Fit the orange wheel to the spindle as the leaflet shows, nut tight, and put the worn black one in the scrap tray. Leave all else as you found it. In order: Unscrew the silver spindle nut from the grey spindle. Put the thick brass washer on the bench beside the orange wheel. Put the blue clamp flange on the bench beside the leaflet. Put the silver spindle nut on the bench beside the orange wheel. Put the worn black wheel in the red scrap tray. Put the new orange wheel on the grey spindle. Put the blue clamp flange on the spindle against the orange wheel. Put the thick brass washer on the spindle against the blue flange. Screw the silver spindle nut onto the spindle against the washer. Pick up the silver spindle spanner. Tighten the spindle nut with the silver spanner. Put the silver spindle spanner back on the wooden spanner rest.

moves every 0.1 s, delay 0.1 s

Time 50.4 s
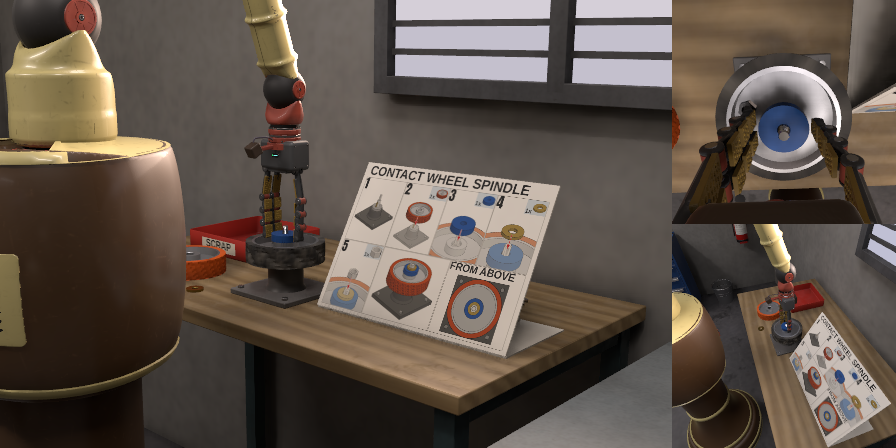C512 R476593689500600500573500431058e446430654

hold
hold
hold
R499499499501500500490
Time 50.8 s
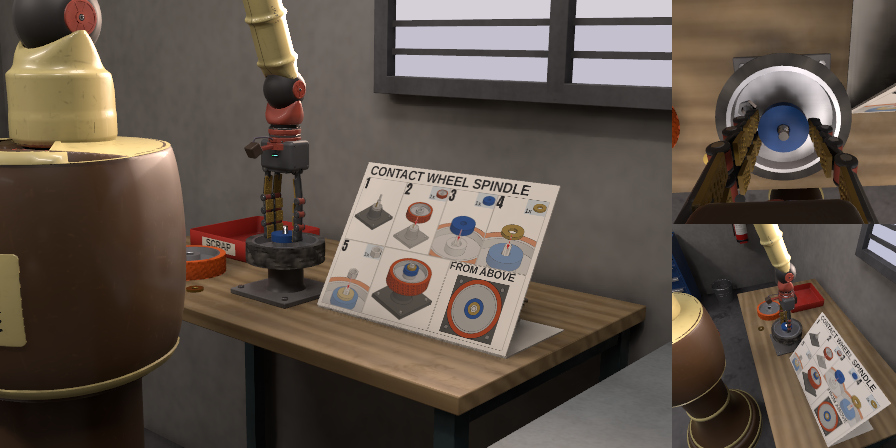C512 R476593689500600500573500431054e447430654

hold
hold
hold
R499499499500500500500
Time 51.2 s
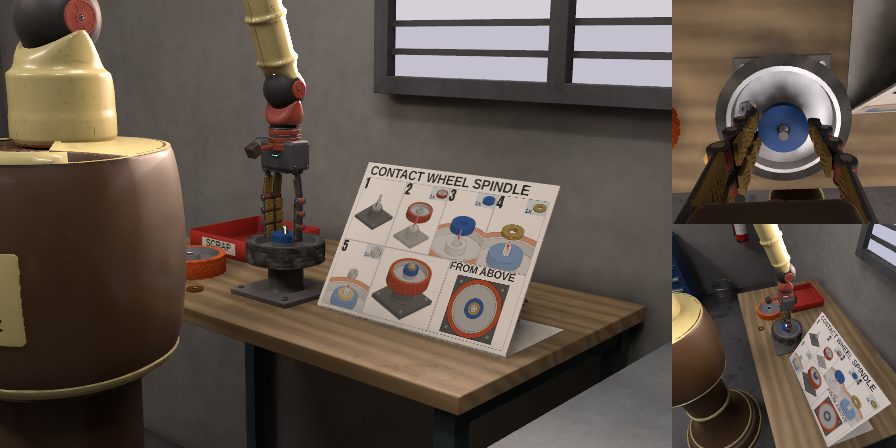C512 R476593689500600500573500431054e447430654

hold
hold
R499492499
R499484499
